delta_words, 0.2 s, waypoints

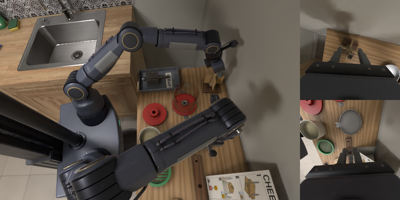R 138 628 154, 0 100 0, 100 0 3, 21. L 256 728 519, 33 94 5, 16 0 -99, 52. Base. Camera 886, -10 89 45, 99 11 0

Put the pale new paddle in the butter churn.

R right 0 tipaway 0 close 21 L right 2 down 2 tipaway 0
